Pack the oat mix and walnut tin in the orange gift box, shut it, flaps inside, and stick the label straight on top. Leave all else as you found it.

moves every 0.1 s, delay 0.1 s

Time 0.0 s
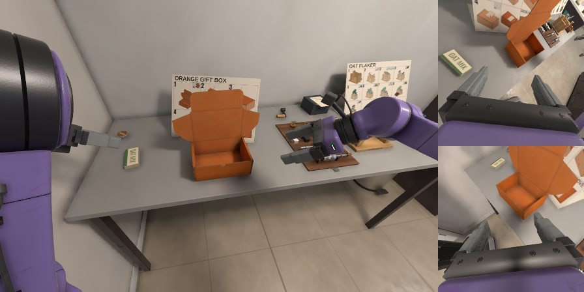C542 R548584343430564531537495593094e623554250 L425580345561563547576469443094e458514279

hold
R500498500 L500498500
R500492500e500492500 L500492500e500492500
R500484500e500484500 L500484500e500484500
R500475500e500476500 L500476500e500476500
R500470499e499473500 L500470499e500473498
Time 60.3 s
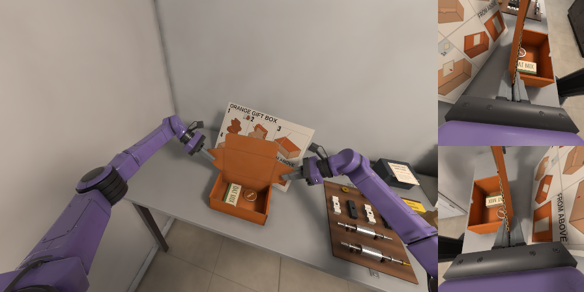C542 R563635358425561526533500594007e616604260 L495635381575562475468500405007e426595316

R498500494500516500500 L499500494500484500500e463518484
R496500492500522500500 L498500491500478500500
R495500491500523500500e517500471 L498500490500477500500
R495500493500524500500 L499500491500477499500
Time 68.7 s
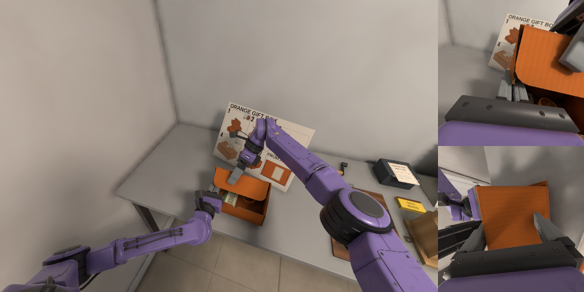C542 R515636356454585474529542586094e568585291 L500645361529504596596496471007e406632280

hold
hold
L500499500501500501504
L498498501501500501513
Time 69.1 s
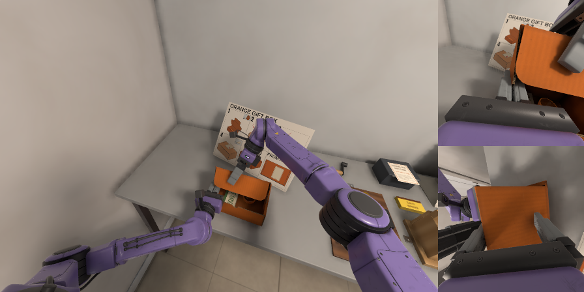C541 R515636357454585474529542586094e567585292 L500645361529504596596497471007e405631280

L497499501
L496500499
L491500484
L486500467
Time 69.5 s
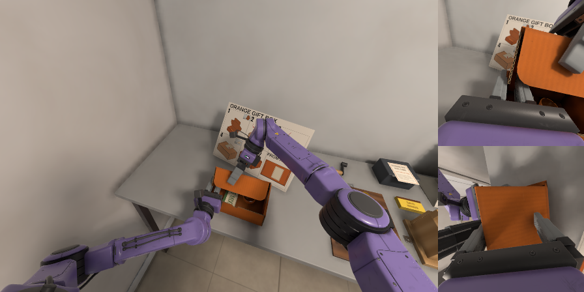C541 R515636357454585474529542586094e567585292 L499644361529504596596497471020e404631281

L481500456500500499500e476494478
R501503500501500499500 L480500457500499497500
R500508498506500497500 L480498469498498493500
R499514495513500495500 L480495482497497489504
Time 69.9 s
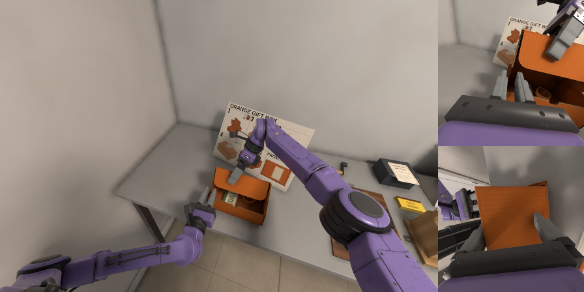C541 R515636357455586475530541586094e567585292 L492644347529503596596496471020e397629274

R498518493518500494500 L479494495496497484500
R499520492519500494500 L478494503495496482505
R499521493518500494500 L478493507495496480500
R499522494517500494500 L478493509494495480500e489488497
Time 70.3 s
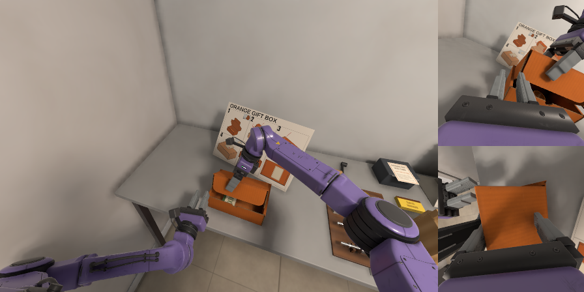C541 R514640355462592495532519593094e581589289 L485641344526503596594476475026e391624272

R499522496516500494500 L478492510494495479500e489488497
R500521497515500495500 L479492511494495479505
R500517498510499497500 L481492513494495479500
L482491515494495479500
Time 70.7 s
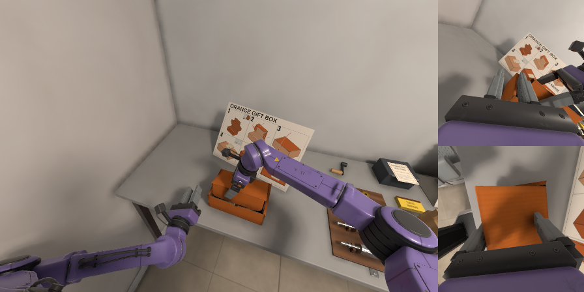C541 R513645353469594517534494594094e589592286 L477638347522504598585451483031e387619271

L484491517494495480500e492482509
L485490517495496481500e493480512
L490493513496497487500
hold
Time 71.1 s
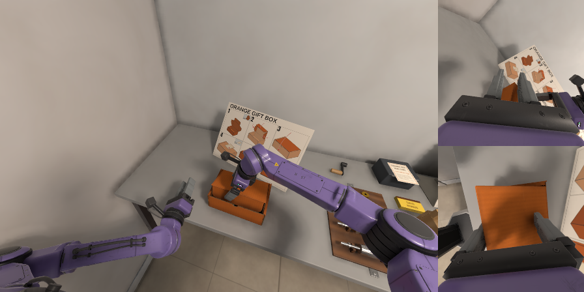C541 R513646353470593519533491594094e591593285 L471635353518505598571430491031e384613274

hold
hold
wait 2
L500502502
L500502503
